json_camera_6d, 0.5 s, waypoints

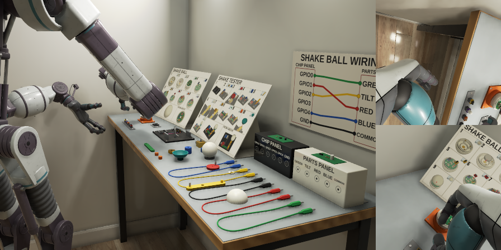R -294 -77 1860, 2 95 30, 76 -21 61, 9, tips 24 37 134, 26 79 136, 9 54 93. L -451 -37 1833, 94 18 -30, 2 -88 -48, 119, tips 22 14 152, 30 -130 154, 6 -130 154. Base. Camera 424, 0 -97 -23
{"right": {"position": [-0.294, -0.077, 1.860], "rotation": [-0.645, -0.218, 0.732, 0.764, -0.209, 0.611], "gripper": 0.009, "thumb": [0.024, 0.037, 0.134], "index": [0.026, 0.079, 0.136], "middle": [0.009, 0.054, 0.093]}, "left": {"position": [-0.451, -0.037, 1.833], "rotation": [0.346, -0.443, 0.827, 0.015, -0.879, -0.477], "gripper": 0.119, "thumb": [0.022, 0.014, 0.152], "index": [0.030, -0.130, 0.154], "middle": [0.006, -0.130, 0.154]}, "base": [0.000, 0.000, 0.000]}

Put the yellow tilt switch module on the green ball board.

{"right": {"position": [-0.322, -0.038, 1.857], "rotation": [-0.266, -0.231, 0.936, 0.964, -0.062, 0.259], "gripper": 0.009, "thumb": [0.024, 0.037, 0.134], "index": [0.026, 0.079, 0.136], "middle": [0.009, 0.054, 0.093]}, "left": {"position": [-0.451, -0.036, 1.833], "rotation": [0.352, -0.444, 0.824, 0.015, -0.878, -0.479], "gripper": 0.119, "thumb": [0.022, 0.014, 0.152], "index": [0.030, -0.130, 0.154], "middle": [0.006, -0.130, 0.154]}, "base": [-0.001, 0.000, -0.001]}
